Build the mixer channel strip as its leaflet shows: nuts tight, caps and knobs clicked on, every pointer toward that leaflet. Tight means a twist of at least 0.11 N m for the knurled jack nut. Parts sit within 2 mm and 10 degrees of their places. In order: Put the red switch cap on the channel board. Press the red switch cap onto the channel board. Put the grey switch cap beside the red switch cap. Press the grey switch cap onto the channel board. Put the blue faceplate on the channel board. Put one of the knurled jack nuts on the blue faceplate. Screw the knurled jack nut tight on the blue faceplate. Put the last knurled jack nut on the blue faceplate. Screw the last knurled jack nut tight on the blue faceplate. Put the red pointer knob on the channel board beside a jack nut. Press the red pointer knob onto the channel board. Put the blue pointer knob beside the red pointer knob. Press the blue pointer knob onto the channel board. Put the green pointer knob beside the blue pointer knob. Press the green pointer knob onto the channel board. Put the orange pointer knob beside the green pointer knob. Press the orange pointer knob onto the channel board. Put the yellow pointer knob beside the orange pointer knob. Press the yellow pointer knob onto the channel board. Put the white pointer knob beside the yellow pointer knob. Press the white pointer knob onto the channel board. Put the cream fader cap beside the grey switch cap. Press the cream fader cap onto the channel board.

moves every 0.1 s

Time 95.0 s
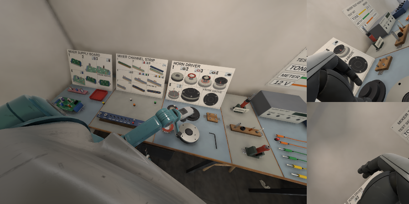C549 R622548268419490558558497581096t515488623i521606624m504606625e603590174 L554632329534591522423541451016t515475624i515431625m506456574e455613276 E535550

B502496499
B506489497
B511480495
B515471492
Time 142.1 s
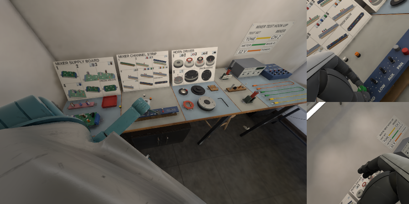C549 R622548268419490558558497581096t515488623i521606624m504606625e603590174 L493644349500600502497502400002t517465624i516439625m507455563e438611277 E535550

Lt499501499i500498500
Lt499502500i500498500
Li500498500
Lt500502500
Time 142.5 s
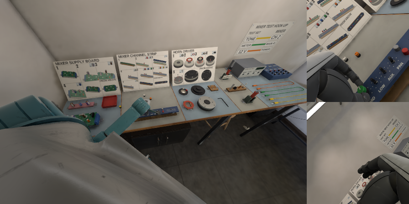C549 R622548268419490558558497581096t515488623i521606624m504606625e603590174 L493644349500600502497502400005t516466624i516437625m507455563e438611277 E535550

Lt500504500m500501503
L500499500m500502507
L500491500499500500500i499500500m499502508
L500484500498500500500t499502500m499500506
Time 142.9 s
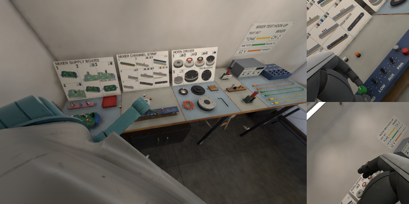C549 R622548268419490558558497581096t515488623i521606624m504606625e603590174 L493643349500600501497501400009t515470624i516435625m507457570e438611278 E535550

L500487501m500500504
Lt500501500m500500502
Lm500500502
hold
L500500501500500499500
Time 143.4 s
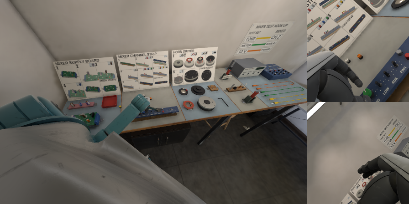C549 R622548268419490558558497581096t515488623i521606624m504606625e603590174 L493640349500600500497500400010t515471624i515435625m506457574e439611279 E535550

L499498505500500495500
L497496510500500491500
L498497512500500493500
L499501511
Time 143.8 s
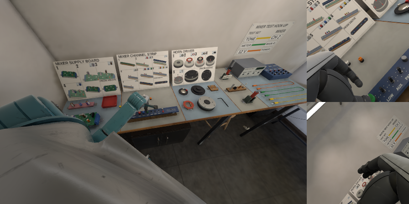C549 R622548268419490558558497581096t515488623i521606624m504606625e603590174 L493639353509600500497500400010t515471624i515435625m506457574e437611279 E535550

L500504507
L500507502
L500510500
L499512500
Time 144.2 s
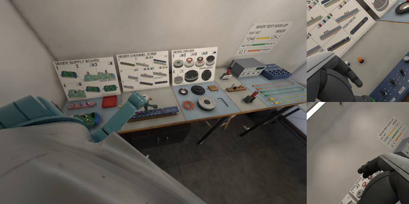C549 R622548268419490558558497581096t515488623i521606624m504606625e603590175 L493641355509600500497500400010t515471624i515435625m506457574e437611280 E535550

L498513499
L498515499t500500501
L498515500
hold
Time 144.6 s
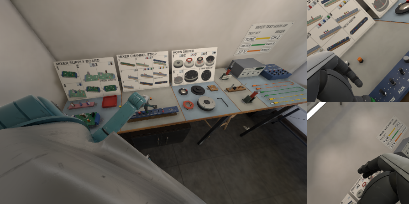C549 R622548268419490558558497581096t515488623i521606624m504606625e603590175 L493641356510600500497500400010t515471624i515435625m506457574e437611281 E535550

hold
L499515499
L499513499t499501501
L499502499
L500490500
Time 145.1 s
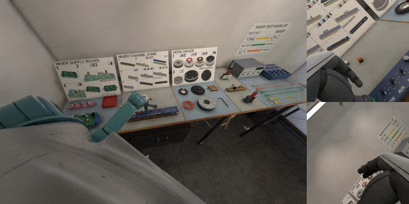C549 R622548268419490558558497581096t515488623i521606624m504606625e603590175 L492641355509600499497499400009t516470624i515435625m506457574e437611280 E535550

L501488501
hold
L500498499t500499499
hold
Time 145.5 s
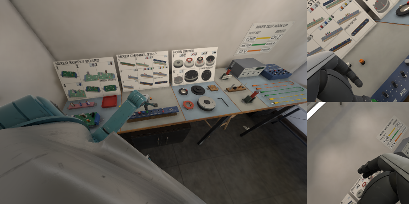C549 R622548268419490558558497581096t515488623i521606624m504606625e603590175 L493638355509600500497500400011t515472625i515435625m506457574e438611281 E535550

L500499502501499500500t500502499i500497500
L501493510507494497500t500504500i500496500
L503488521512487495500e510502499
L505492539515478494500e525503506
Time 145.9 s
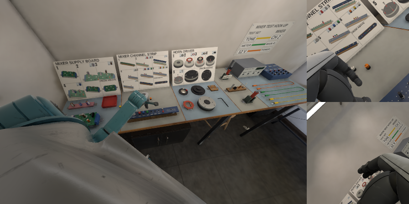C549 R622548268419490558558497581096t515488623i521606624m504606625e603590175 L493635359512599509507509401015t515474624i515432625m506457574e440611280 E535550

L507502554513472494500e534500522
L509512555502473498500e539491543
L508518552489476503500e543480558
L507522545483480506500e544472558
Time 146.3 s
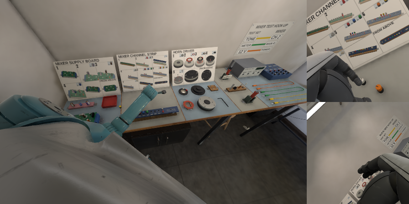C549 R622548268419490558558497581096t515488623i521606624m504606625e603590174 L496639382508598517543512411016t515475624i515431625m506457574e456607296 E535550

L506527532484486506500e535470548
L503527520489491505500e525474533
L500520509494495503500
L500512502
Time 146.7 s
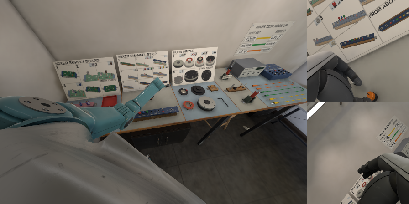C549 R622548268419490558558497581096t515488623i521606624m504606625e603590174 L498649391500600500556500417016t515475624i515431625m506457574e468597311 E535550

hold
hold
hold
L500506500t501495500i500503500
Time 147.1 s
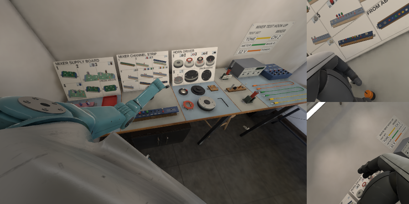C549 R622548268419490558558497581096t515488623i521606624m504606625e603590174 L498651391500600500556500417016t515475624i515431625m506457574e468597311 E535550

L501512499i500504500
L502512499t500495500
L501509500t500496500i500504500
Lt500497500i500504500
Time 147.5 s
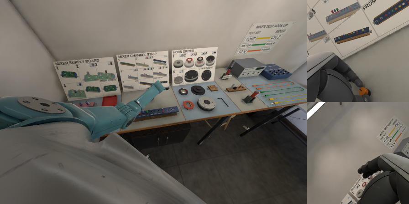C549 R622548268419490558558497581096t515488623i521606624m504606625e603590174 L498655391500600500556500417008t515469624i515435625m506457574e469597311 E535550

Lt500497500i500504500
Lt500496500i500504500
Li500504500
Lt499500500i500501500
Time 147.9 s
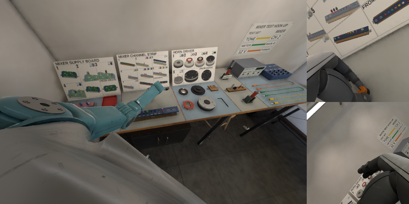C549 R622548268419490558558497581096t515488623i521606624m504606625e603590174 L498655391500600500556500417003t515467624i515439625m506457574e469597311 E535550

Lt500497499i501504499m500500499
L500498499t500492497i501507497m500500497
L500487497502502499500t501490497i501509497
L500476493505504498500m500500497
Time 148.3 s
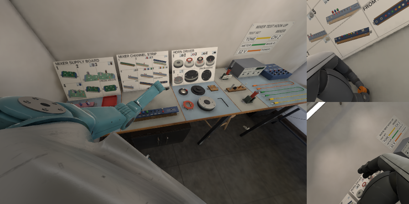C549 R622548268419490558558497581096t515488623i521606624m504606625e603590174 L498653390500600501555501417001t515465624i516441625m506456572e468598310 E535550

L499471483510510497500t501491497i501509497m500500497
L499470473515515497500m500500497
L500471465517519497500m500500497
L500473455516526499500m500500497e441514463
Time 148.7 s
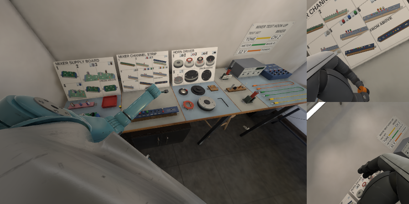C549 R622548268419490558558497581096t515488623i521606624m504606625e603590175 L498640381507598520539515409001t515465624i516441625m506456568e453607297 E535550

L501478445510533502500e435504469
L503488443497535507500m500500497e445493486
L504498450486532512500e464487505
L504508463483526512500m500500497
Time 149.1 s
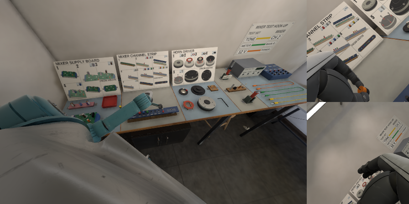C549 R622548268419490558558497581096t515488623i521606624m504606625e603590175 L499634359508598516492516402001t515465624i516441625m507456565e431606291 E535550

L503515475484518509500
L501514487489510505500
L500510495495504502500m500499499
L500505499
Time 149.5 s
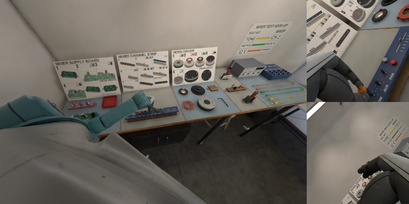C549 R622548268419490558558497581096t515488623i521606624m504606625e603590174 L499640351500600500474500403001t515465624i516441625m507456563e428604294 E535550

hold
L500501500
hold
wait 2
L500501500502497500500
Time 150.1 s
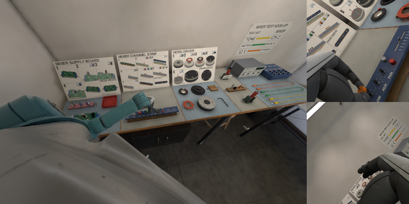C549 R622548268419490558558497581096t515488623i521606624m504606625e603590174 L499640351500600499474499403002t515465624i516441625m507455563e428604294 E535550

L500502499504494499500
L501503499
L501503500
L500504500
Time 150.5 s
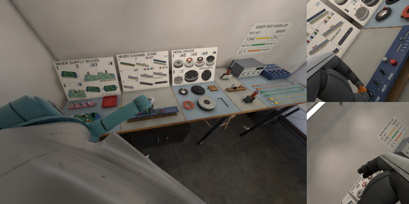C549 R622548268419490558558497581096t515488623i521606624m504606625e603590175 L500641351501600503479503402002t515465624i516441625m507455563e429605292 E535550

L500504500
Lt502491498
hold
hold
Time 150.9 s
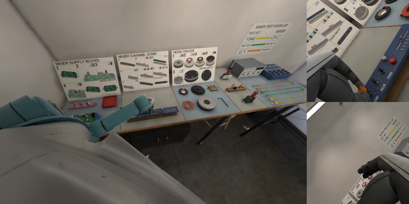C549 R622548268419490558558497581096t515488623i521606624m504606625e603590175 L500642351501600503479503402002t516465624i516441625m507455563e429605291 E535550

L500503500
L499506500
L499506500
L500504500
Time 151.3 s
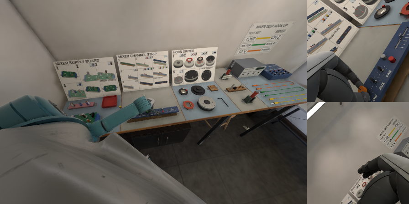C549 R622548268419490558558497581096t515488623i521606624m504606625e603590174 L499644351501600503479503402002t516465624i516441625m507455563e429605291 E535550

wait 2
Lt501493498i501506498
Lt500498499i500502499
Lt500501500i500499500
Lt500501500i500499500
Lt500502500i500498500
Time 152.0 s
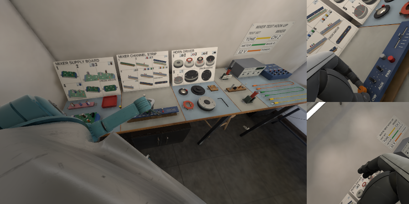C549 R622548268419490558558497581096t515488623i521606624m504606625e603590174 L499645351501600503479503402005t516467624i516439625m507455563e429605291 E535550

Lt500503500i500498500
Li500498500
Lt500503500m500500502
L500498500i500498500m500501507
L500491500498500501500m500500506
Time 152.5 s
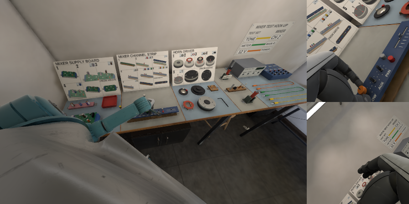C549 R622548268419490558558497581096t515488623i521606624m504606625e603590174 L499644351501600503479503402009t516470624i516436625m507456565e429605291 E535550

L500484500497500501500t500501500m500500503
L500488500m500502504
Lm500502504
Lm499500505
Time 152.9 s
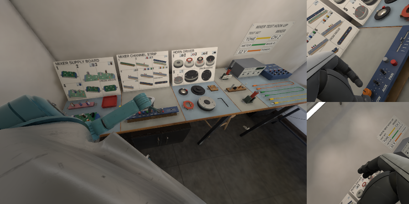C549 R622548268419490558558497581096t515488623i521606624m504606625e603590174 L499640351500600500479500402009t516471624i516435625m507458571e430605293 E535550

Lm499500502
L500499501m500499502
L500497506499500496500
L500496510498500491500m500499501
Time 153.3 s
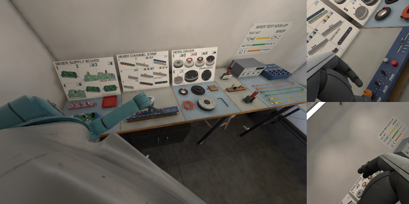C549 R622548268419490558558497581096t515488623i521606624m504606625e603590175 L499639352502600500479500402010t516471624i516435625m506457574e430605293 E535550

L500498511
L501501511
L502504507
L501507502
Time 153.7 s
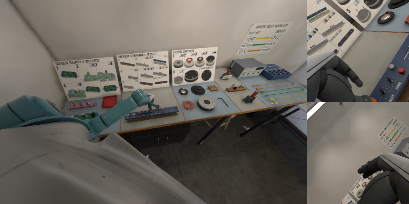C549 R622548268419490558558497581096t515488623i521606624m504606625e603590174 L500640356508600498479500402010t516471624i516435625m506457574e429604294 E535550

L499510500
L498512500
L498514499t499500500
L498516499t499501501
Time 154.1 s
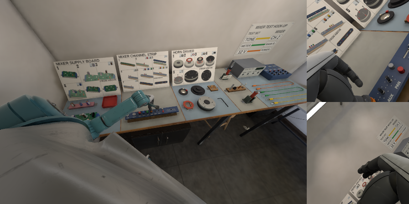C549 R622548268419490558558497581096t515488623i521606624m504606625e603590175 L500641357509600499479501402010t516471624i516435625m506457574e430604294 E535550

hold
hold
L499502500
L499491500t499502501
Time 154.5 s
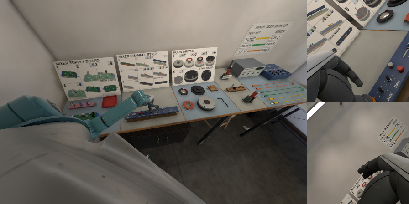C549 R622548268419490558558497581096t515488623i521606624m504606625e603590175 L500641356508600497479499402009t516470624i516435625m506457574e430604294 E535550

L501489501
Lt500501500
L500498499t500499500
Lt500499500
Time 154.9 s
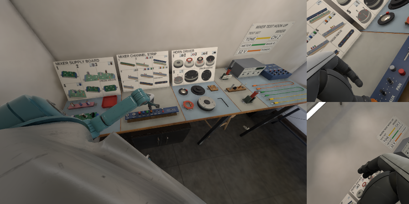C549 R622548268419490558558497581096t515488623i521606624m504606625e603590175 L500638356508600498479500402011t515472625i516435625m506457574e430604294 E535550

L498499501501499499500t500503500i499496501
L490493501506498497500e486497494
L478489503512496496500
L460491505519493495500i500499500
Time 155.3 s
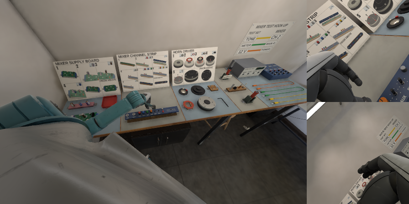C549 R622548268419490558558498581096t515488623i521606624m504606625e603590174 L496636357511599507482509402015t515475625i515432626m506456575e424603291 E535550

L445495508525491495500
L438499509522491498500
L437504511514490503500
L437509514502490506500e476483489
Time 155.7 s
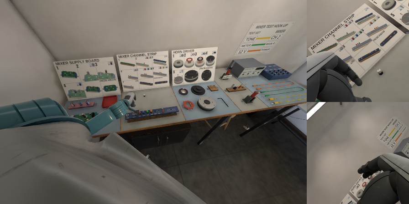C549 R622548268419490558558497581096t515488623i521606624m504606625e603590175 L468635363510593537497537407016t515475625i515431626m506456575e409599274 E535550

L438514516490491507500e473476511
L441519518480492506500e473469529
L446523517475493504500
L460523513479495501500
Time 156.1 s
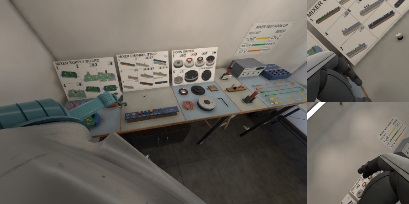C549 R622548268419490558558497581096t515488623i521606624m504606625e603590174 L444644369500599510505510401016t515475625i515431626m506456575e399587283 E535550

L476522508486496500500
L489518503492498500500
L496512501
hold
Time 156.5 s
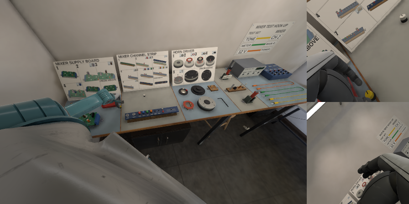C549 R622548268419490558558497581096t515488623i521606624m504606625e603590174 L439651370500600500507500400016t515475625i515431626m506456575e398585288 E535550

L500502499
hold
hold
L501506499t501496500i500504500
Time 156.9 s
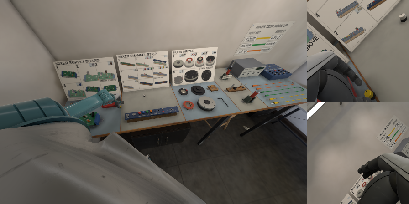C549 R622548268419490558558497581096t515488623i521606624m504606625e603590174 L439651370500600500507500400016t515475625i515431626m506456575e399585288 E535550

L502511499t500494500i500506500
L501512499t500494500i500507500
L500509500t500495500i500507500
Lt500495500i501507500
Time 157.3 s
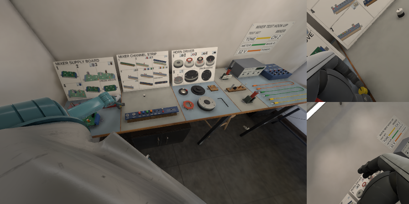C549 R622548268419490558558497581096t515488623i521606624m504606625e603590174 L439655370500600500507500400005t515468625i515439626m506456575e400587288 E535550

Lt500495500i501507500
Lt500498499i500504499
Lt501494498i501507497m500500498
Lt501490496i502510495m500500497
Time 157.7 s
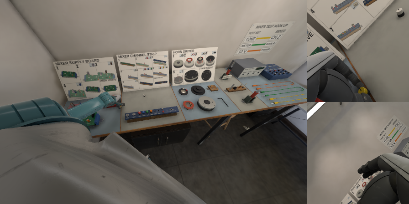C549 R622548268419490558558497581096t515488623i521606624m504606625e603590174 L439655370500600500507500400003t515467625i516442626m506456574e400587288 E535550

Lt501488496i502510496m500500497
L501498500i502510497m500500497
L504489499502500500500m500500497
L510478497505500501500m500500497
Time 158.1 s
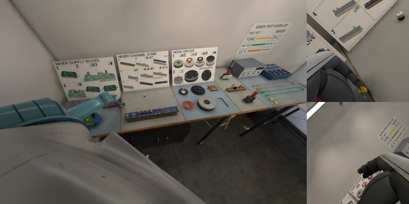C549 R622548268419490558558497581096t515488623i521606624m504606625e603590174 L441652370500600502507502400002t515466624i517442626m506456570e400587287 E535550

L524470491513501501500
L539467487520502500500i501512496m500500497e509519474
L549471483523502498500e519527469
L555476483522502496500e529531470
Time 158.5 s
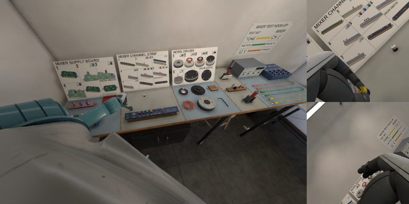C549 R622548268419490558558497581096t515488623i521606624m504606625e603590174 L457639365502596529505529405002t515466624i516442626m506456567e403593278 E535550

L559482483515503495500i502511496m500500497e533529479
L561487484507504494500e534524492
L561491486497504495500e536521509
L561495488488503498500m500499498e542519523
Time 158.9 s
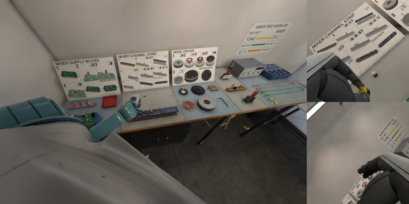C549 R622548268419490558558497581096t515488623i521606624m504606625e603589175 L483634358510594534503534406002t515466624i516442626m506456564e418604274 E535550

L560501489480503503500
L557506490476503506500
L544510492480502507500
L528511495487501506500
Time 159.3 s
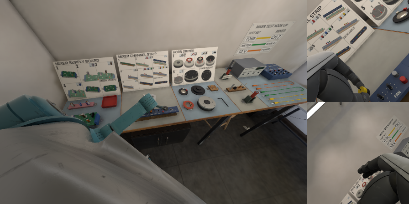C549 R622548268419490558558498581096t515488623i521606624m504606625e603590174 L504637353502600506499506400002t515466624i516442626m506455563e441610286 E535550

L513511497493501504500
L505508499
L502505499499500500500
hold
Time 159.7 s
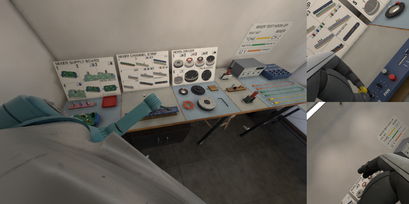C549 R622548268419490558558497581096t515488623i521606624m504606625e603590174 L506640352499600501498501400002t515466624i516442626m506455563e446610288 E535550

hold
hold
L499501500502503501500
L500502499503505502500
L500503499502504502500
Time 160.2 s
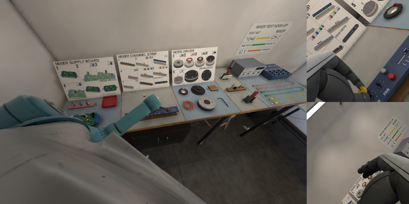C549 R622548268419490558558497581096t515488623i521606624m504606625e603590174 L506641352498600504495503400002t515466624i516442626m506455563e445610288 E535550

L500503500
L500504500
L500504500
hold
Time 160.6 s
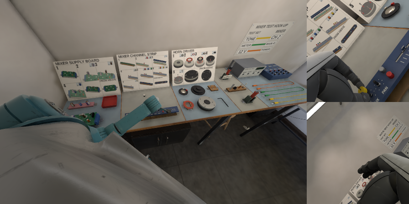C549 R622548268419490558558497581096t515488623i521606624m504606625e603590174 L506642352497600504493504400002t515466624i516442626m506455563e445610288 E535550

hold
hold
L500503500
L500506500
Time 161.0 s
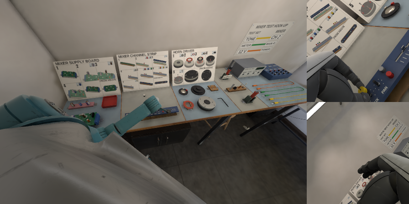C549 R622548268419490558558497581096t515488623i521606624m504606625e603590174 L506643352497600504493504400002t515466624i516442626m506455563e444610288 E535550

L500506500
L500504500t502490497
hold
hold
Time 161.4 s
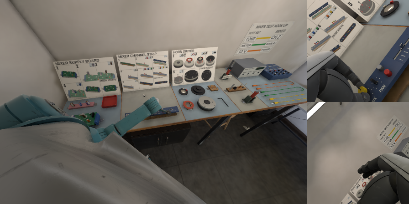C549 R622548268419490558558497581096t515488623i521606624m504606625e603590174 L506644352497600504493504400002t516466624i516442625m506455563e444610287 E535550

Lt501492498i501508497
Lt500497499i500503499
Lt500501500i500499500
Lt500501500i500499500
Lt500502500i500498500
